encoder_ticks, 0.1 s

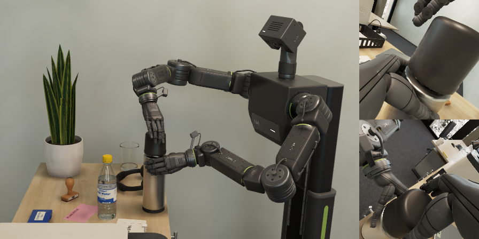R joints 100 24 -94 74 124 -66 -45, 558 -10 276, 0 -1 -100, -1 100 -1, 81, tips 12 -15 101, 18 90 104, 3 94 103, -11 94 100, -24 92 83. L joints 49 32 -74 114 -16 -62 150, 562 -10 182, 55 -76 -34, -82 -56 -7, 71, tips 12 3 105, 18 -82 106, 3 -78 106, -11 -79 103, -23 -79 90. Torso joints 785. Camera 1202 1674 851, -38 -88 -27, -92 39 4
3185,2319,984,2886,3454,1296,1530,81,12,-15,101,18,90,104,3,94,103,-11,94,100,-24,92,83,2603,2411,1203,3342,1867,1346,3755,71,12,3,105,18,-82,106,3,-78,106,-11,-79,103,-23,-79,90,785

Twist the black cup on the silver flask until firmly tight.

3173,2253,988,2749,3545,1155,1278,81,12,-15,101,18,94,102,3,93,103,-11,94,100,-24,93,83,2603,2411,1203,3342,1868,1346,3754,55,12,-38,103,18,-63,108,3,-62,104,-10,-70,104,-23,-80,90,785
